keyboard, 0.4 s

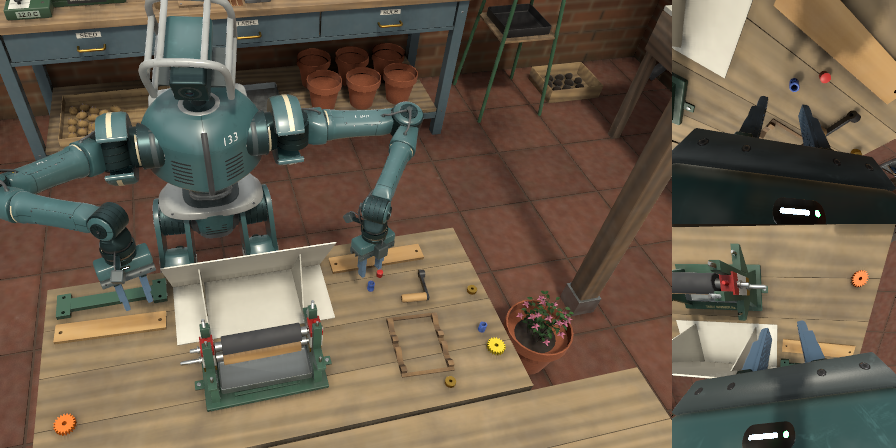R -377 1083 778, 13 97 -19, -88 3 -47, 37. L 154 1265 1034, 1 100 -8, 82 4 56, 44. Base. Camera 1372, 4 73 69, 100 -5 0

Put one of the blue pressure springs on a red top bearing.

R> a97 r18 w24 k7 q10 l4 L> d7 f33 w10 i3 q8 j1
